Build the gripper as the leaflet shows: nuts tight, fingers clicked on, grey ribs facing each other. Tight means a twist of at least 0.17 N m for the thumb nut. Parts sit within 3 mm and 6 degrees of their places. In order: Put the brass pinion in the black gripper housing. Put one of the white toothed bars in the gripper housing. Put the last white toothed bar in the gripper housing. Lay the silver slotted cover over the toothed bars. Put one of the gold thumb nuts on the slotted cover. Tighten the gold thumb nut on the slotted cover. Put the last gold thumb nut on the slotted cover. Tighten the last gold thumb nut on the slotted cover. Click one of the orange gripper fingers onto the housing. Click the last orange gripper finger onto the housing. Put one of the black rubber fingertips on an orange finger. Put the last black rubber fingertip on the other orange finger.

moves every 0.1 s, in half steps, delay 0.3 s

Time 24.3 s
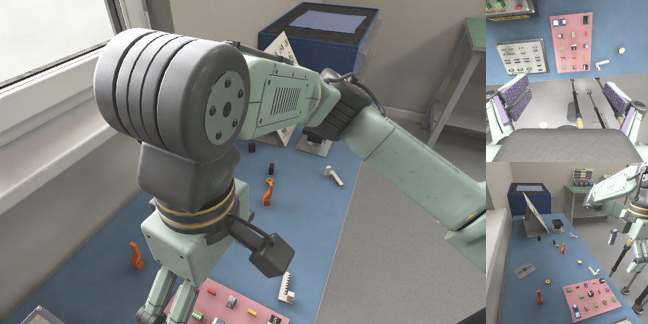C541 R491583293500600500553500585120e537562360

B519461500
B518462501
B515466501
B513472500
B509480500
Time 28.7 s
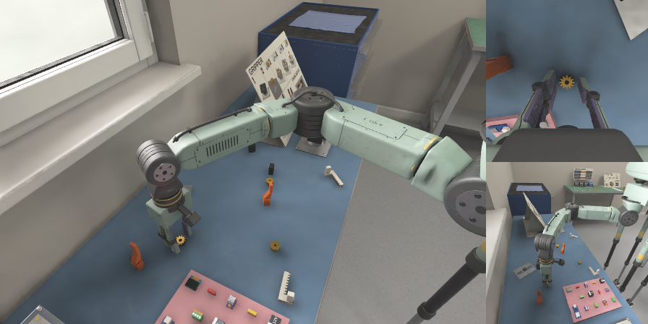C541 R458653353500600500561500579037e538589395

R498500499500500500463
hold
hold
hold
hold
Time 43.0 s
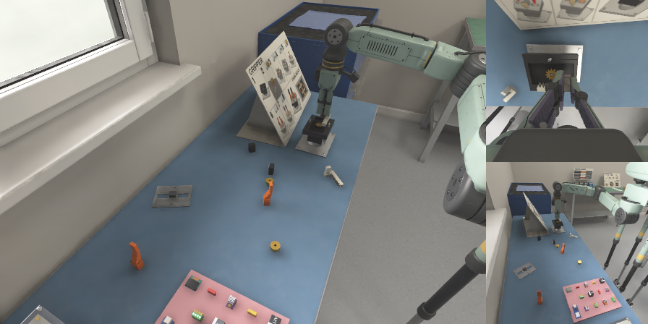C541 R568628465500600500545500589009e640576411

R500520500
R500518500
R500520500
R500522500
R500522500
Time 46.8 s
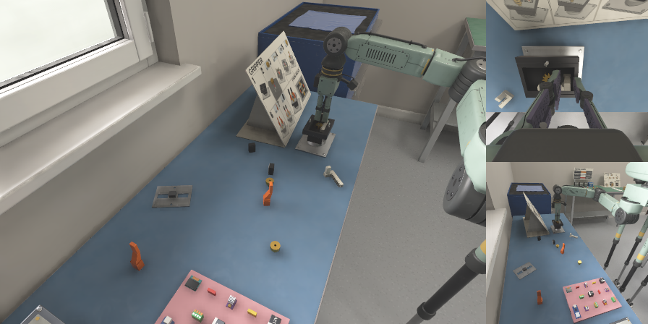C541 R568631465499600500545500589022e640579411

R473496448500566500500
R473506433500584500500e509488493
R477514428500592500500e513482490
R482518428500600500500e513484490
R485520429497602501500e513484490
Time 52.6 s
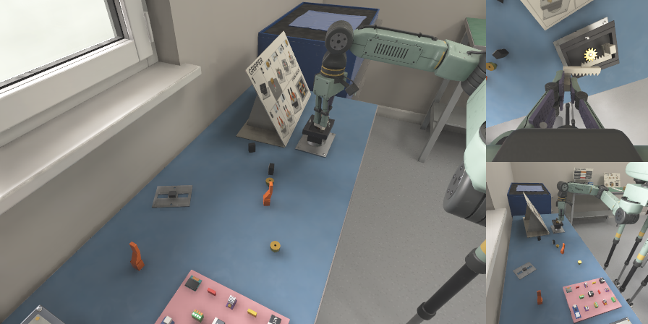C541 R561624445500600500566500575009e642575410

R498506504
R500500500500498500500
hold
hold
R500508500
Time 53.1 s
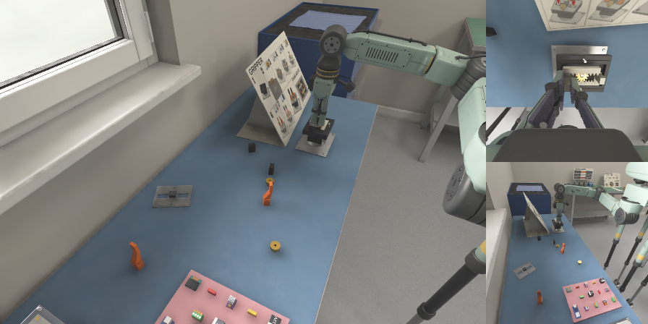C541 R560628450500600500545500589009e641578411

R500518500502502501500
R500520500
R501516498
R499518497
R500522500
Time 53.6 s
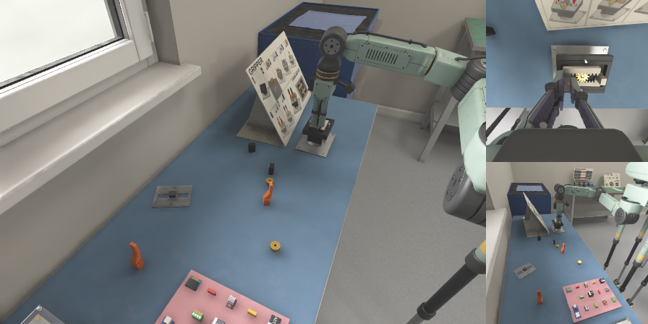C541 R560630450499600501545500589009e642580411

R500516500
hold
hold
R500500500500500500513
hold
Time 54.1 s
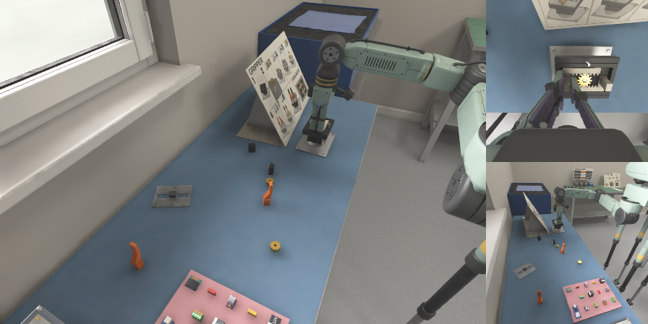C541 R560634450499600501545500589009e642582411

hold
hold
hold
hold
R500486500
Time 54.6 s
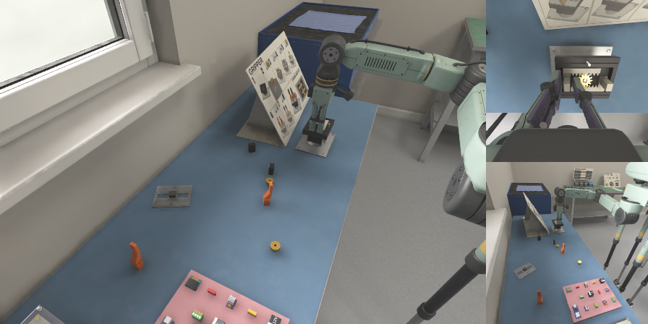C541 R560634450499600501545500589022e642582411

R500464500e496474498
R494454498
R481464492500504500500
R459482479500508500500
R432494466501514503500
R407500452501520503500e443492522
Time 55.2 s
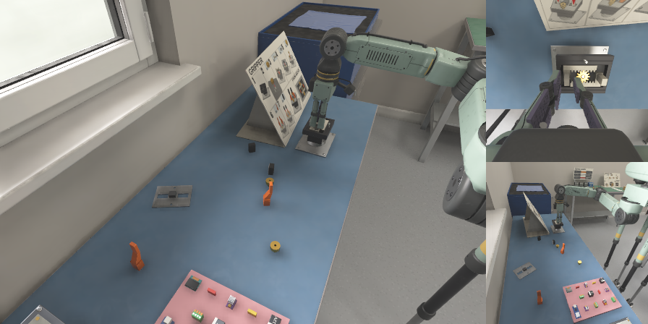C541 R560627450499600501545500589022e640577411

R391508445503526503500e425490526
R381514441503530503500e417492525
R382516439502532505500e414498521
R382516439504534506500e404496517
R380518439504536506500e398496513
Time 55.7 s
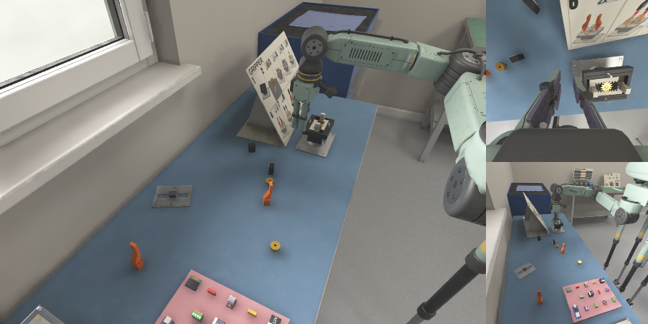C541 R538627439498600502560499580022e624575417

R380520439505536504520e391500508
R380520440505536504500e385502501
R380520440505536504500e382502493
R381522441505536504500e381502484
R382522439505536504500e381504475
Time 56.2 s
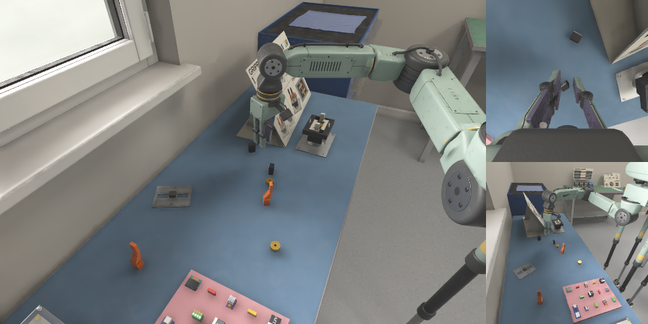C541 R508632424496600507581499558024e597575419

R384522440505534504500e382508467
R380522439507534505500e377512457
R383524442507532503500e380510445
R382526439506530502500e378516433
R385526443506528502500e380522423
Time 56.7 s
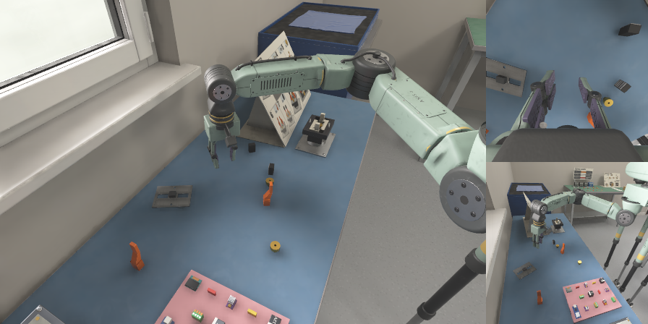C541 R478637408497599512595499530042e566576412

R399526451506524502500e400520423
R423526462503518503500
R449518477503510503500
R480508492501504503500
hold
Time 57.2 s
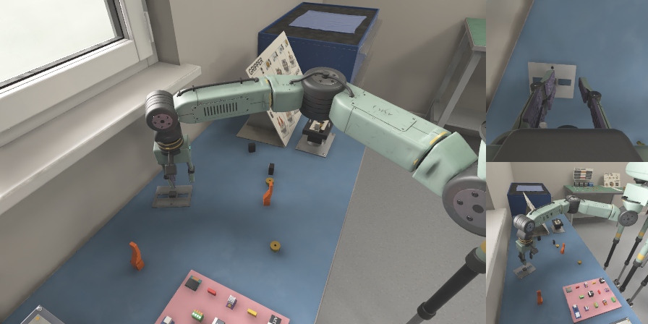C541 R450644394500599517600499506042e538581393

R501500503
R499500502500500500500
hold
hold
R503512499
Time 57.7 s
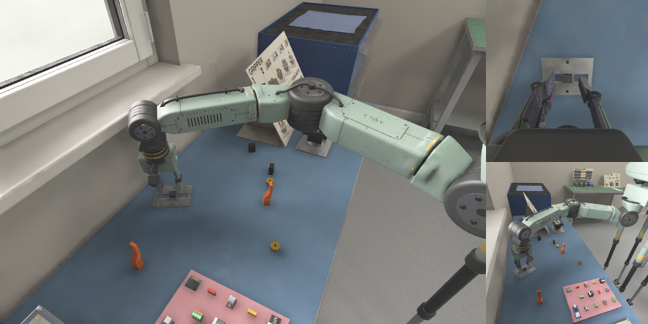C541 R445645392499598517600500503042e535582391

R503524499500498500489
R503530499
R500526500
R500518500
R500512500
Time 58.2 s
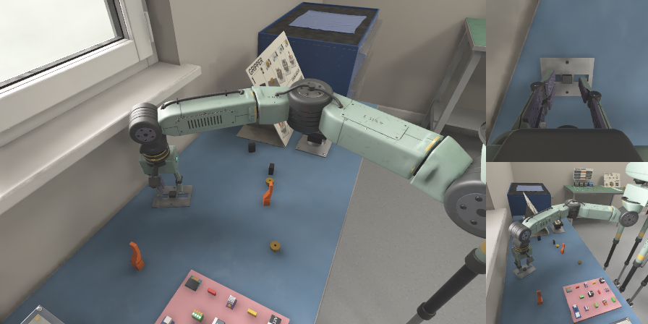C541 R446648392500598517600500504038e536584392

hold
R500502500
R500502500500500500469
hold
hold
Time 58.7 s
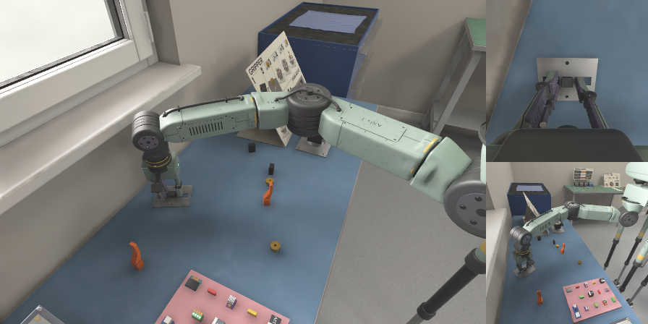C541 R446652392499598517600500504031e536585392

hold
hold
hold
hold
hold
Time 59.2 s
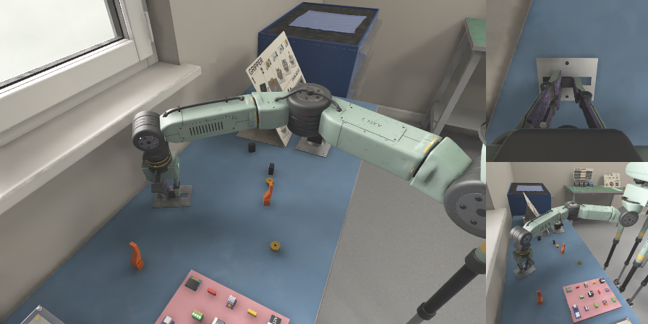C541 R446652392499598517600500504020e536585392

hold
hold
R504484502
R510468506500498500500e511476511
R531456519500492500500
R554458531500488500500
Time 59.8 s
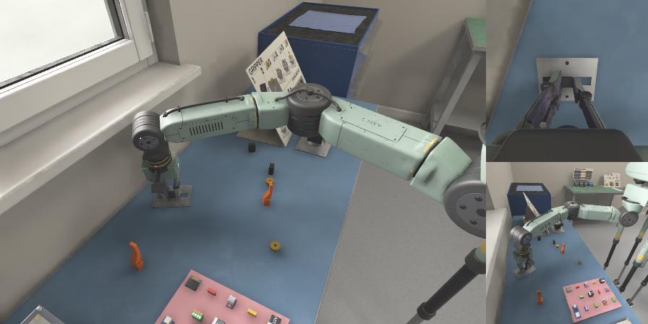C541 R446651392499598517600500504019e536585392

R581460546500482500500
R599458555500478500500e599468570
R607458561499474497500e614466566
R611460562499472497500e619470557
R613464563499472497500e622476550
